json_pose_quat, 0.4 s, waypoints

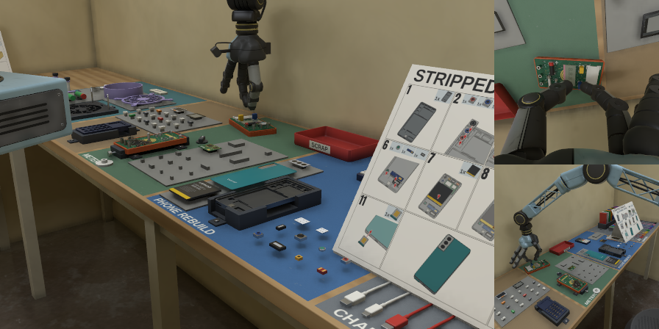R 924 79 76, 0 -1 -100, 58 81 -1, 12, tips 0 -19 176, 30 124 157, 0 17 178, -30 124 157. Camera -324 -747 390, 79 53 -32, 55 -83 -2
{"arm": {"position": [0.924, 0.079, 0.076], "rotation": [0.002, 0.305, 0.952, -0.006], "gripper": 0.012, "thumb": [0.000, -0.019, 0.176], "index": [0.030, 0.124, 0.157], "middle": [0.000, 0.017, 0.178], "ring": [-0.030, 0.124, 0.157]}}

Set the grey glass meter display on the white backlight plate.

{"arm": {"position": [0.916, 0.068, 0.058], "rotation": [0.000, 0.305, 0.952, -0.006], "index": [0.030, 0.125, 0.157]}}
